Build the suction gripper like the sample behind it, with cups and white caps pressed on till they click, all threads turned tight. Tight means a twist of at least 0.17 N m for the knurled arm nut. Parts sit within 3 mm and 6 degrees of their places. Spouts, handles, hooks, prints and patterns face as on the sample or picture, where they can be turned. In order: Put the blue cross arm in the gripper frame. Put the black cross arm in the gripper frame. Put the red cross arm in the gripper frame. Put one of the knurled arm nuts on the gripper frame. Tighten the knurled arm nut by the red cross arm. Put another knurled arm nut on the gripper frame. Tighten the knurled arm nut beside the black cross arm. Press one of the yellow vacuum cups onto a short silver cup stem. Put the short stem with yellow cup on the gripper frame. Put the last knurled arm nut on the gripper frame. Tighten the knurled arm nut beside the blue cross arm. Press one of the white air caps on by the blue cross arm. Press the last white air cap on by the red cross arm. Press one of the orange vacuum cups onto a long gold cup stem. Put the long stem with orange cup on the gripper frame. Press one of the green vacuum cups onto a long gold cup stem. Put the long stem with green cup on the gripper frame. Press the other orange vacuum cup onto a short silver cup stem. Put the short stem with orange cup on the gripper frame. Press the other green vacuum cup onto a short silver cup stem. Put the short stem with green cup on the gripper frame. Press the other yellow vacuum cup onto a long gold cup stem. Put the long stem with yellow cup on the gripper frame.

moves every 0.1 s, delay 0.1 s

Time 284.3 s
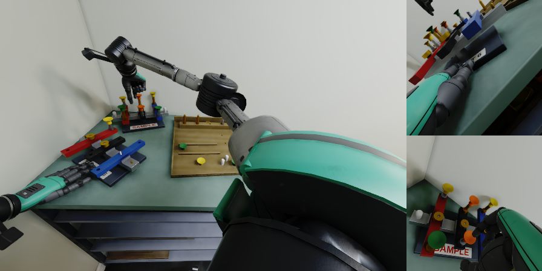C536 R433569398493600500496499600028t515517624i515577625m506543574r490540566l479539559e515536339 L407623310505594533475533409029t555396574i527357596m504347602r482355597l461379588e407573190 E445531

R535506527500518501500t500501500i500499500e510499503 Li500500501m500505505
R536507526500518501500t500501500i500499500
R537507525501518502500t500505499i500495499m500500499
R537507522501518502500t500501500i500499500m500501500 Li500503503
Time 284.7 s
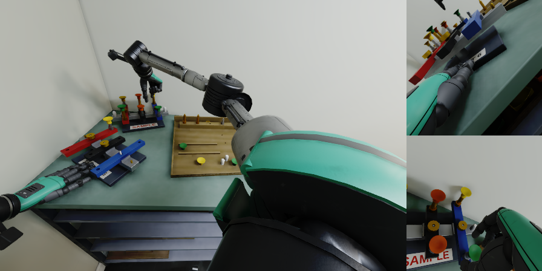C536 R448571410491600502522500598025t515519624i515574625m506543574r490540566l479539559e520537340 L407623310505594533475533409029t555396574i527357597m504347602r482355597l461379588e407573190 E445531

R538508521500519501500t500504499i500496499 Li500500499
R538509520500519501500t500499500i500501500m500500501r500500501
R538511518501518501500t500502500i500498500r499500500 Li500499497
R539511516501518501500t500506499i500494499m500500498r500500498l500500498 Li500499497m501503504
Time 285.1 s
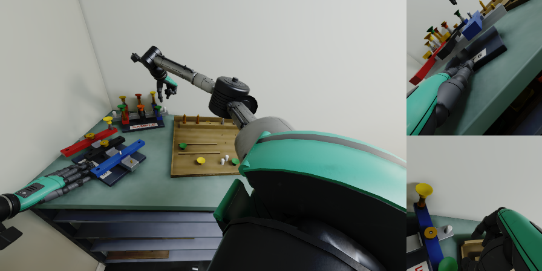C536 R464575418490599506548500588020t515522624i515571625m506544574r490540566l479539559e525539342 L407623310505594533475533409028t555396574i527358598m504348603r482355597l461379588e407573190 E445531

R540511515501518501500t501507499i501493499m500500497r500500497l501500497 Li500499497
R540512514501519501500t500498501i500502501m500500501r500500501l500500501e511501501 Li500499496l500501500
R540513512501519501500m500500502r500500502l500500502 Lm501503503
R541513511501518501500i499505501l500500502 Li500502500m501504504l499498497
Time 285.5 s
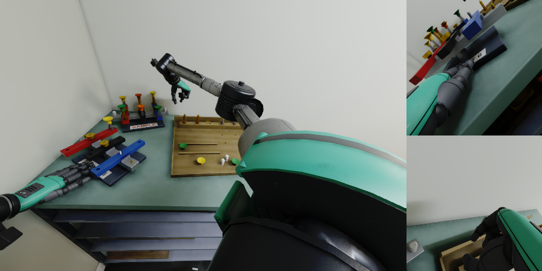C536 R480579425490599510569500572016t515525624i516569625m506543573r490540565l479539558e530540342 L407623310505594533475533409029t555396574i527356597m504347602r482355597l461380589e407573190 E445531

R540514509501518501500l500500501 Li500500499m500504504l499496495
R541514507502518501500 Li500501503
R540516505502519501500 Li500499501
R540517504502519501500 Li500501503
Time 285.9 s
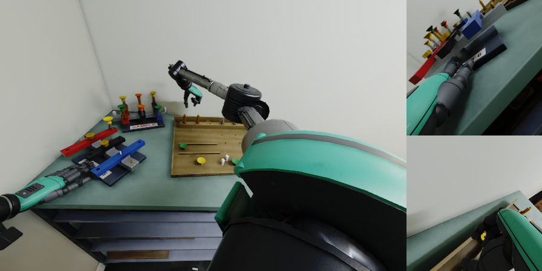C536 R498585428492599515586500551021t515522625i515572625m506543574r490540566l479539560e536542342 L407623310505594533475533409029t555396574i527357596m505346601r482355597l461380589e407573190 E445531

R540519503501518501500 Li500500501
R538521501501518500500
R536523499501518500500 Li501499499
R527524498501516500500
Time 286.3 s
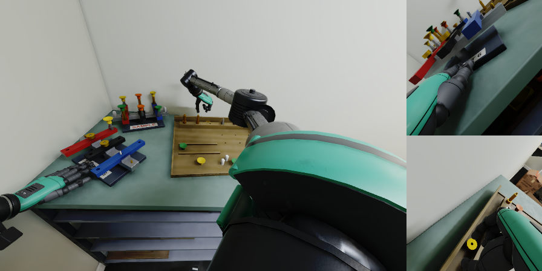C536 R514594429495598519596500527021t515521625i515572625m506543574r490540566l479539560e540546342 L407623310505594533474533409030t555396574i527356597m504346602r482355597l461380588e407573190 E445531

R518523499501513500500 Li501500500
R508515499501508500500 Li500499499
hold
R500500500 Lm500505505
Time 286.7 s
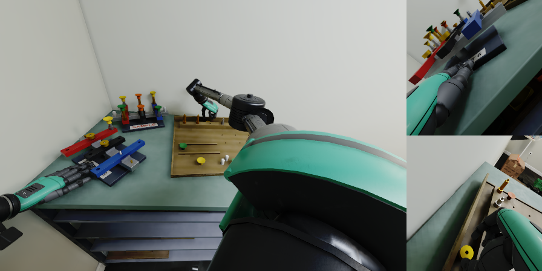C536 R521602429498598521599500511021t515521625i515572625m506543574r490540566l479539560e539548342 L407623310505594532474533409030t555396574i527355596m505346601r482355597l461380588e407573190 E445531

hold
R500500500
R499506499
R499513499 Lm500505506
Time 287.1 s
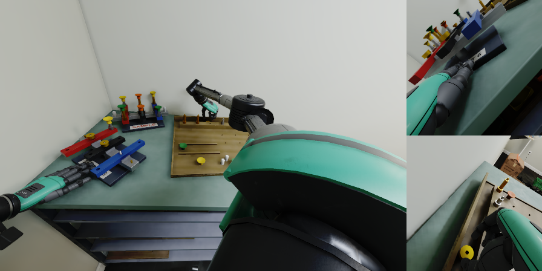C536 R521602429498598521599500511021t515521625i515572625m506543574r490540566l479539560e539548342 L407623310505594532474533409030t555396574i527355595m504346601r482355597l460379588e407573190 E445531

R499517499
R500516499
R500511500
R500504500
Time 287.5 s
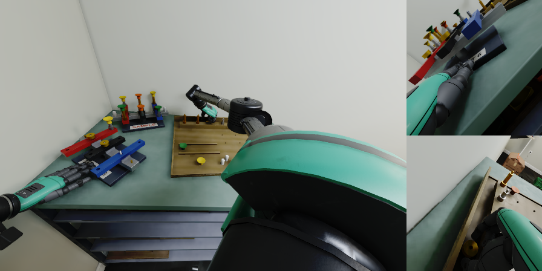C536 R521609429498598521599500511021t515521625i515572625m506543574r490540566l479539560e538551342 L407623310505594533474533409030t555396574i527355595m504346602r482355597l460379588e407573190 E445531

hold
hold
R500500500t500504500i500498500
R500501500t500507500i500495500
Ll500501501
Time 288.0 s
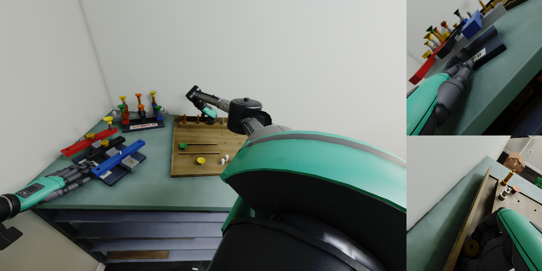C536 R521609429498598521599500511017t515524625i515570626m506543574r490540566l479539560e538551342 L407623310505594533474533409030t555396574i527355595m504346602r482355597l460379588e407573190 E445531

Rt500506500i500495500 Ll500498497
Rt500504500i500495500
Rt500502499i500498499
Rt500506498i500494498m500500499r500500498l500500499 Lm500506506
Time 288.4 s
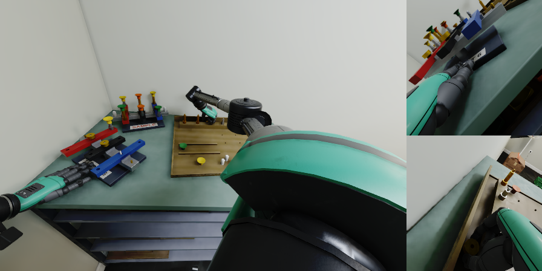C536 R521609429498598521599500511012t515528625i515566626m506543574r490540566l479539560e538551342 L407623310505594533474533409030t555396574i527355595m504346602r482355597l461380588e407573190 E445531

Rt500511497i501490497m500500497r500500497l501500497
Rt501512496
Rt501512497i502489498m500500497r500500497l501501497
Ri502489497m500500497r500500497l501501497
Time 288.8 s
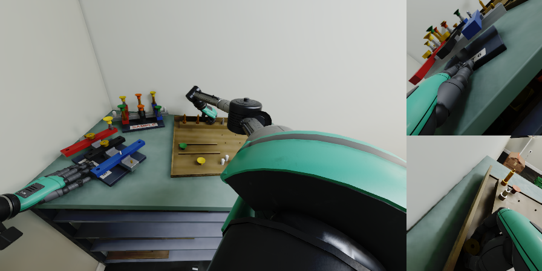C536 R521609428498598521599500511010t515530624i515566625m506544571r490540563l479539557e538551342 L407623310505594533474533409030t555396574i527355595m504347602r482355597l461379588e407573190 E445531

R500498500m500500497
R500489500m500500497r500500497l500500498e501492501
R500478500500499500500m500500497r500500497l500500498
R498464497500495500500
